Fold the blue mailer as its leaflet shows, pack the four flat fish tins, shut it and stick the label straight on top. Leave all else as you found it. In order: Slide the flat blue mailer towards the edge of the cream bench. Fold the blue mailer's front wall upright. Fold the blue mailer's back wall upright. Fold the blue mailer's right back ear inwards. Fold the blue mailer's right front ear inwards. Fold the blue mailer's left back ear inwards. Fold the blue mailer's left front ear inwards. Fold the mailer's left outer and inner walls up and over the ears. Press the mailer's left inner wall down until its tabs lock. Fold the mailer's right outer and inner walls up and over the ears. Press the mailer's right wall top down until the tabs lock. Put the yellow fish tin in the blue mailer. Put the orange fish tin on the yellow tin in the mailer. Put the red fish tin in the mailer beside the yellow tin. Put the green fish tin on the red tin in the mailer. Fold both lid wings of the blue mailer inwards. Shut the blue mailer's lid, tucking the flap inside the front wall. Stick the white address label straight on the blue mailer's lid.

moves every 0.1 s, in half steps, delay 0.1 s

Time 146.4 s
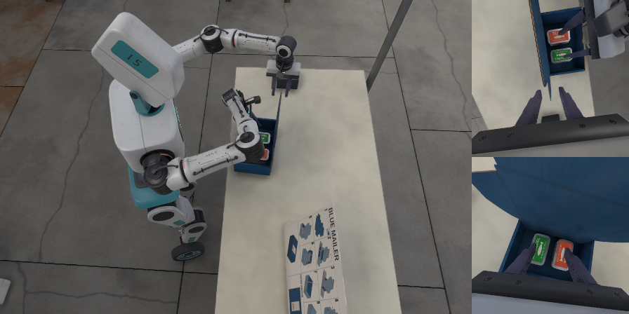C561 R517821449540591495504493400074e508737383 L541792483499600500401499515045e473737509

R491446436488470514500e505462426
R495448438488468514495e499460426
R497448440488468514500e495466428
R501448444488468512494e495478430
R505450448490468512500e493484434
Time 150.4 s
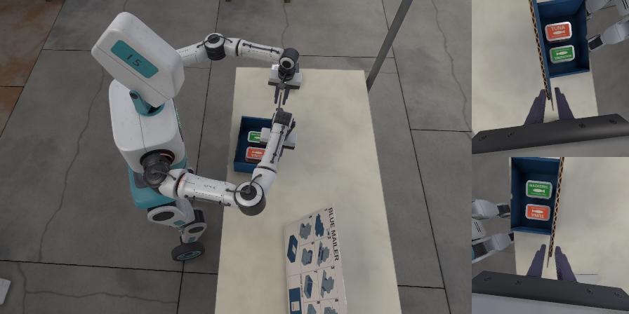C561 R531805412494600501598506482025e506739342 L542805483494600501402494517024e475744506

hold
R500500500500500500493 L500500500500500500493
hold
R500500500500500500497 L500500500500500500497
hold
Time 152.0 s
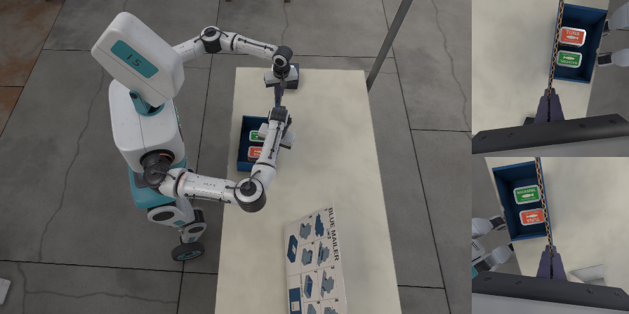C561 R532805415501600500590499456002e507737344 L540805485501600500403501476002e471743516

R518500516502526496500 L502500510498462496500
R518500516502524496500 L504500510498462498500
R522500518502524498500 L506500510498460498500
R522500518502524498500 L506500510498460498500
R522500518502524496500 L506500508498462498500
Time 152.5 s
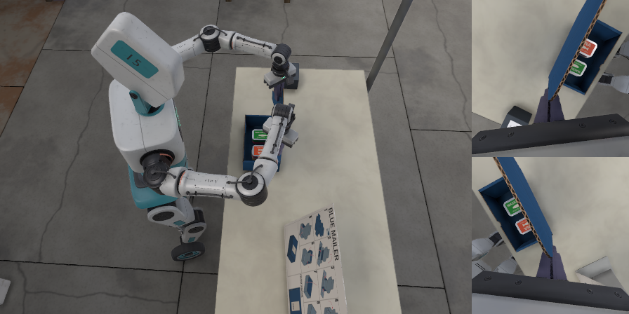C561 R538805419502600500577498436002e508737350 L541805488503600500418502443002e470743518

R522500518502524496500 L506500508498462496500
R524500520502524496500 L506500508498462496500
R524500520502524498500 L508500508498462498500e496492502
R524500518502524498500 L510500506498462498500
R524500518502524496500e502494524 L510500506498462498500
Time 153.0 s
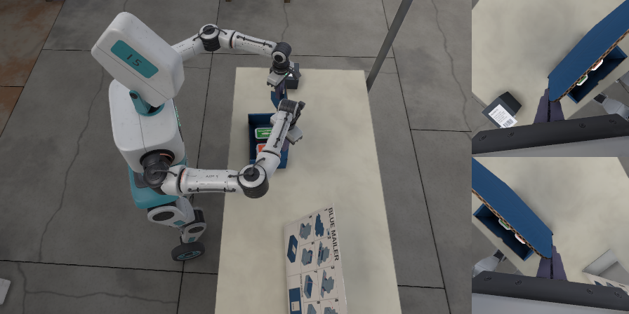C561 R544805424504600500560498420002e509738356 L542805490504600500444503417002e470743518

R526500520502524496500e502494526 L508500506498462496500
R526500520502524496500e502498526 L510500506498462496500
R524500520502522496500 L512500506498462496500
R524500518502522498500 L512500504498462496500
R526500520502524498500 L512500504498462496500
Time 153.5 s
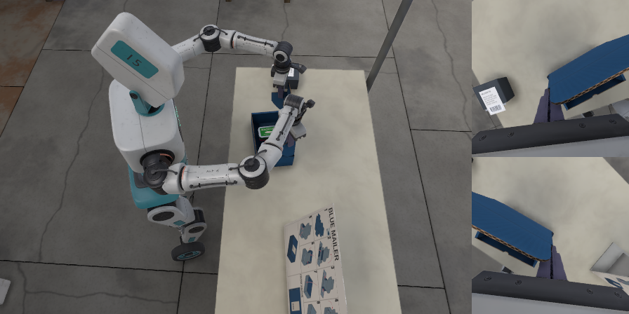C561 R551806430505600501541498409002e510737364 L545806492506600501477502403002e470743517

R524500520502524496500 L510500504498462496500
R522502518502524496500 L510502504498462496500
R520502518504526496500 L510502502498462494500
R518502518504526494500 L510502502498462494500
R512504516504522490500 L506504502498466490500
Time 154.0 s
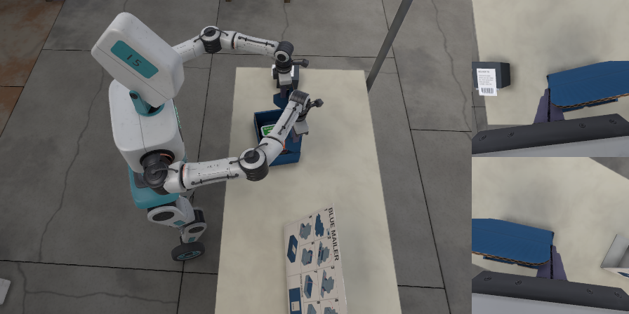C561 R556806435508600501518500402002e510739371 L547806493508600501514500401002e471744516

R506506512504520486500 L498506502500472486500e482494534
R494510504506512476500 L488510500502482476500
R480516498506506468500e499482446 L478516498504492468500
R472520494506502464500e495478446 L470520498506498466500
R470522492506500464500e495486456 L468522498506500466500
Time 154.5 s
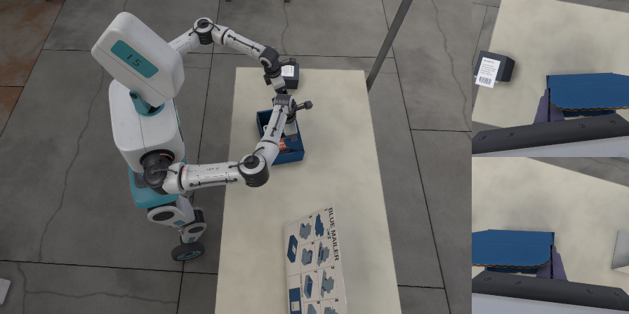C561 R553809436532594506508503400002e509735361 L543809492532594506527497404002e460743532

R470524492504500464500 L470524498508500466500
R472526492504500466500 L470526498508500466500
R474528492504498466500 L472528498508502466500
R476530492504498466500 L474530498508502468500
R478532492504500466500 L476532498508500468500
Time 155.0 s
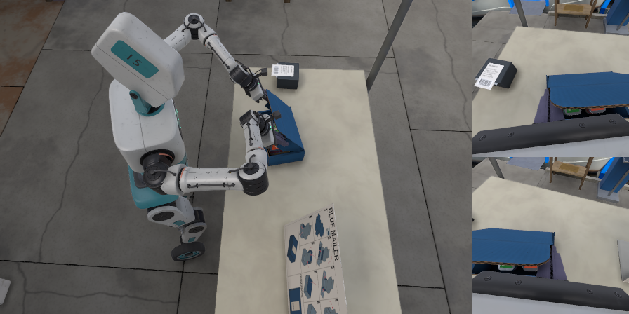C561 R545816434564576512513505401002e509737357 L535816491564576512523495403002e449750543

R480532494506500466500 L480534498508500466500
R484534494506500466500 L484534500508500466500e486550508
R488534496504500466500 L486534502508500466500e492552498
R488536496504500464500 L488536502508500466500
R488534498504500466518 L490534502508500468518
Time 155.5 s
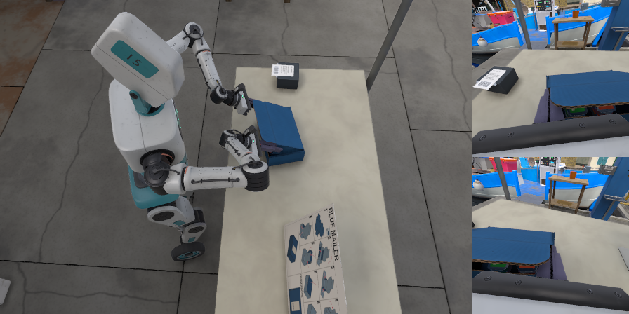C561 R541825433586549516515505401002e511751367 L530825490586548516520495402002e445766544

R492520498504500480500 L494520500504500482500
hold
L500500500
hold
hold
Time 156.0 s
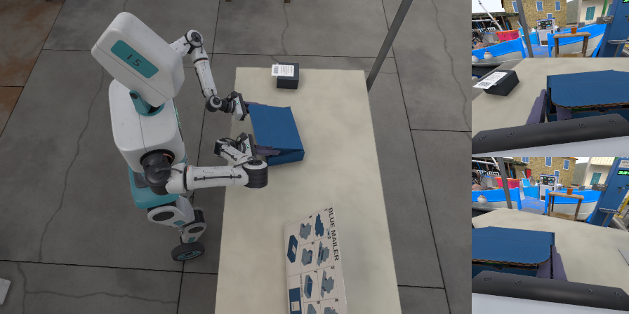C561 R540828433590541516516505401015e511756370 L529828490590541516520495402020e444771544

hold
hold
hold
hold
R478476496494498510500 L478476496502502510500
R456452489490496518500 L456450493504504520500
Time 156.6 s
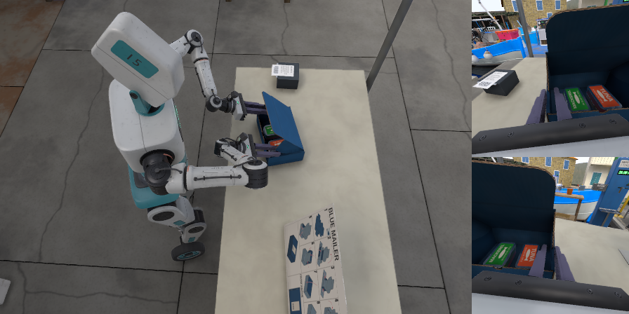C561 R539828433589542516516504401020e511754369 L529828490589542516520496402020e444769544

R450438487490496520500 L448440493502502522500e490444518
R456444491492498520500 L456444493500502522500e492442514
R476466496496500512500 L476466496500502514500
R494488500498500504500 L492490498
hold
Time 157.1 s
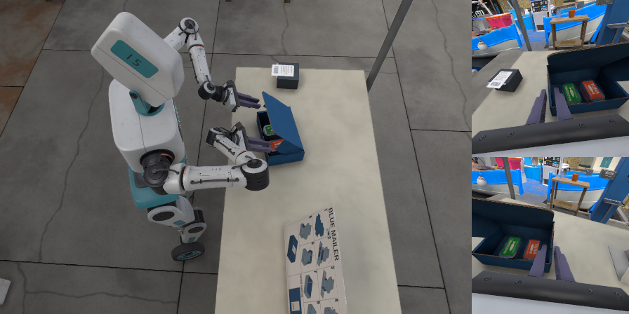C561 R529815431582556515518500402020e511744364 L518815488582556514518500402020e441758548

hold
L500500500
hold
R512502484502498506493 L504500516506506500500
R531502460508492520500 L511502542514520498500
R543498445512486528500 L515502558518530498500
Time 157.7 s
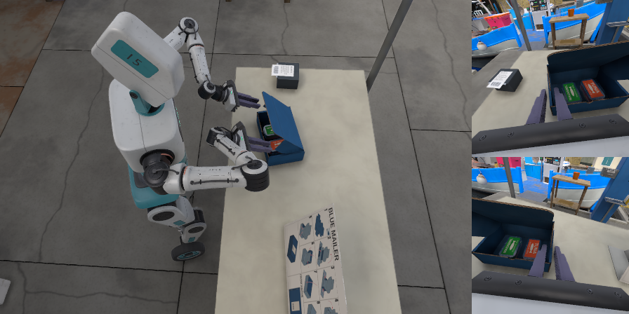C561 R531815428579559517520502402020e509742353 L519815491582555513514503401020e436757551

R545496445514484530500e446470341 L515498562520532498500
R551496459514486532495e444474377 L513498556520532496500e420478527
R558494477512486530500e455480419 L511496546520532496500
R568490497512486528497e474478464 L508490530520532496504
R578490517512486528500 L504486512520530498500
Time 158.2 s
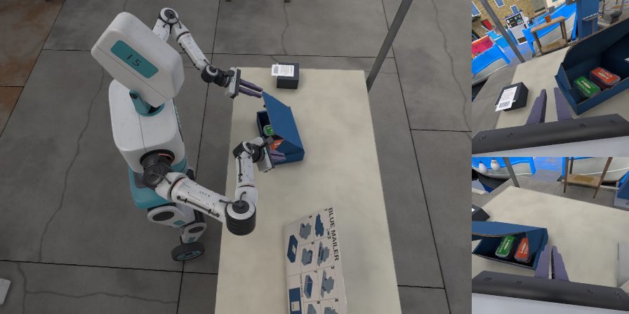C561 R546814417555576534530521407000e497735324 L523814506586552497483522404020e415751558

R586486529512486526500e516496528 L504480502518530498508
R586486535512486526500e527520540 L504478494518532498500
R573492543512488526500e533534550 L502478492520532496504e480488502
R555500553510488522500 L500478490520532496500e484492500
R531510566510490520500 L500478492520532498503e488486500
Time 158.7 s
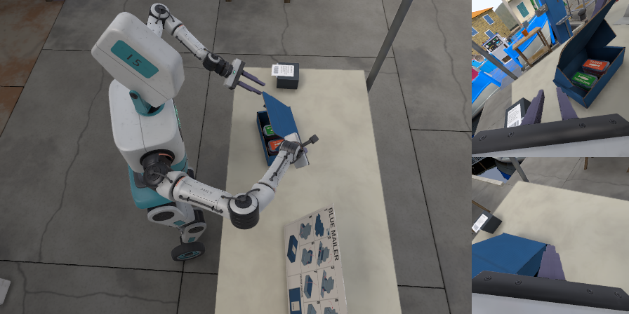C561 R568811427530582549533539414000e505740337 L524809505584551481457540419032e409747559

R507522580508492518500 L500478492522532498500e496476498
R493530590508492516500 L500478490522532496504e502468496
R485534594508492514500 L500478490520532496500e506460494
R483532586506494514500 L498482490518530498503e512448490
R485526572504494512500 L498484494516524498500e514446488
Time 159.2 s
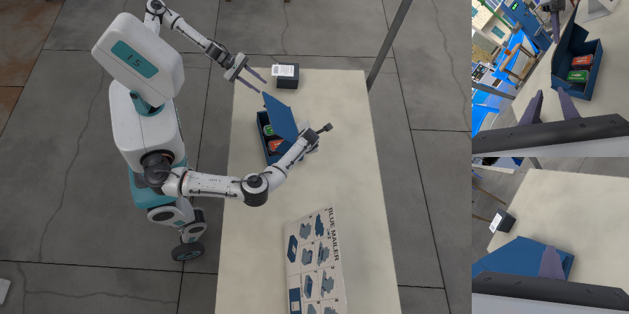C561 R568818450511581557532551420000e511751359 L524802503577554466437555445043e410737557

R485522562504496508500 L500486496514520498500e510470492
R489518550504498506500 L500486496514520498504e500502500
R496510526504498504500 L498484494516526498500e496528506
L498480492518532498504e498540508
L496478490520534496500e500530506
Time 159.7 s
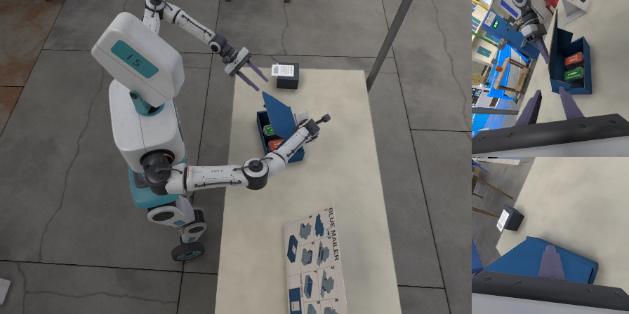C561 R565823463503580560531556423000e511756370 L524798502569558458429563469051e410738558

L496482492518528496500e506516502
L498490496508514498500
L500498498502504500500
L500500500
hold
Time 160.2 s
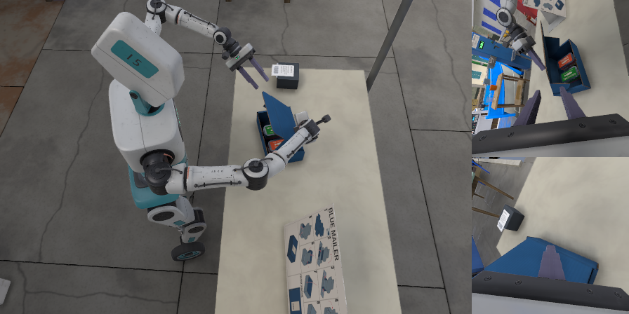C561 R565822463503580560531556423000e511756370 L523795500563562453426566487050e411740558

R500502500 L502500486
R500510500 L509500452
R500518500 L515500422e550478487
R498520498 L517500412e560472481
R498518500 L515498412500500502500e562478479
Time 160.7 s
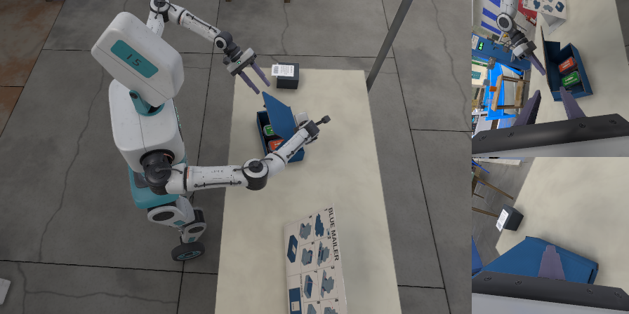C561 R565825463503580560531556423000e511758370 L525795488563562453426566487050e421735555

R498518500 L513498416e562484477
R498520500 L513500424e558484475
R500522498 L511498436e548486477
R500520500 L509498454e534492482
R498514500498500500500 L504500478e516498492
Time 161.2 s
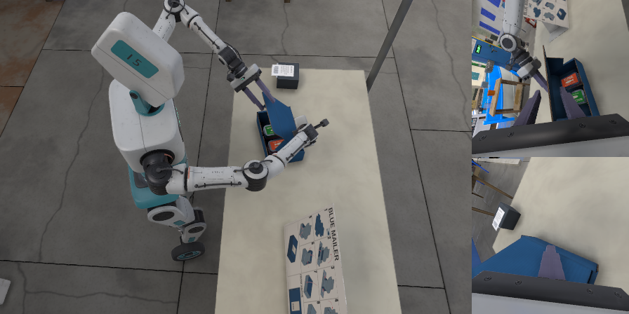C561 R565830463504580560531557424000e510760370 L529794467562562453425565487050e435731549

Le504496496
hold
L502500500498500500493
hold
hold
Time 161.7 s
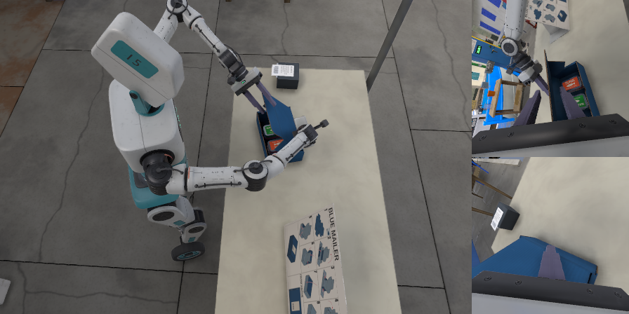C561 R565830462504580560531556423000e510760371 L529794465563562453425565487050e436731548

hold
hold
L500498500500500500493
hold
L500500500502500500493
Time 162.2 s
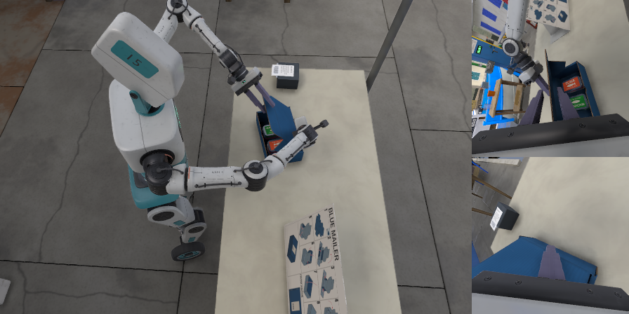C561 R565831462504580560531556423000e510760371 L529794466562562452425565487036e436731548

hold
L498500500500500500493
hold
L500500500500500500493
hold
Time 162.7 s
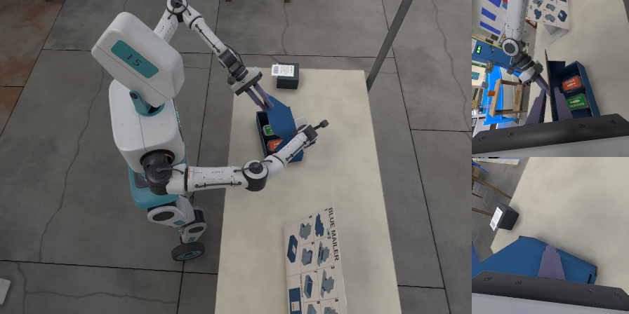C561 R565831463504580560531556423000e510760371 L529794466562562453425565487015e436731548

L500500500500500500494
hold
L500500500500500500497
hold
L500500500500500500497
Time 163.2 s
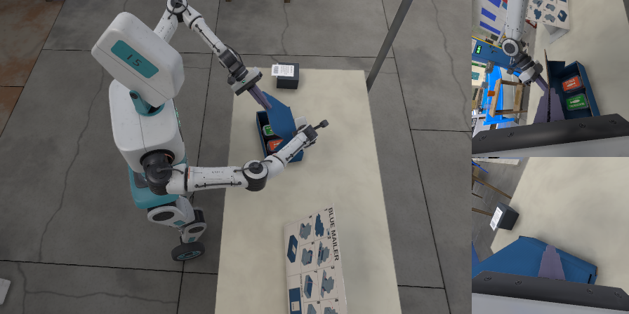C561 R565831463504580560531556423000e510760371 L529794466562562453425565487003e436731548

hold
hold
L502500500498500498504
hold
hold
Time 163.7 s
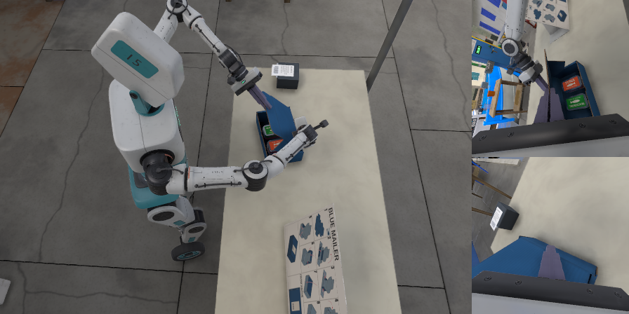C561 R565831462504580560531556423000e510760371 L529794466563562453425565487002e436731548

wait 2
L498508500502500486500e492534514
L496512500504500472500e482572526
L494516500504500466500
L498514500504500466500
L498514500504502464500
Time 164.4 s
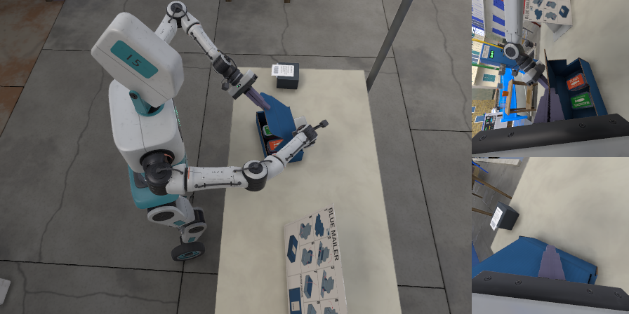C561 R565831463504580560531556423000e510761371 L527796465574550455440579490002e431748553

L498514500504502464500
L500514500504500464500
L502514500506500464500
L502514500506500464500
L504516500506500466500
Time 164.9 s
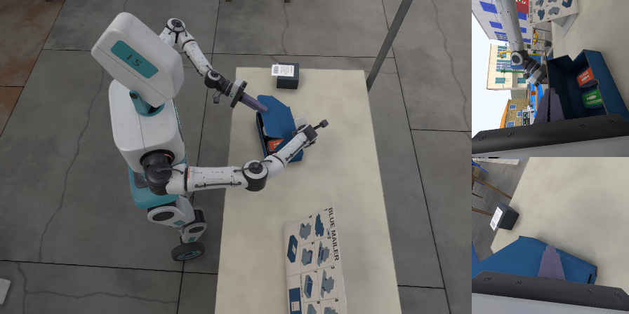C561 R565831463504580560531556423000e510761371 L526799465587525457470595495003e423770554

R498502500 L504516500506500466500
L504516500506500466500
L504516502506500466500
L504516502506500468500e484554476
L506516502506498468500e496544476
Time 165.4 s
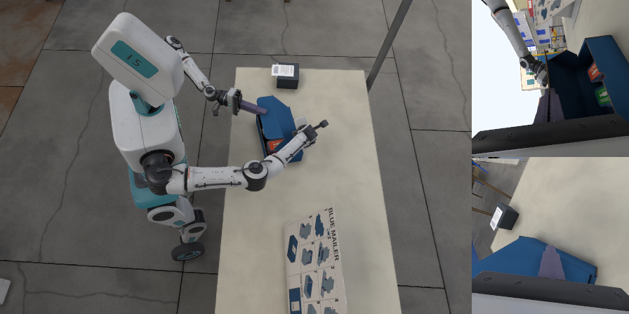C561 R565831462504580560531556423000e510761371 L526802465590496457504600500003e416789548

L508518502506498468500
L508518502506498468500
L508518502506498468500
L508518502506496468500
L506518502506496470500
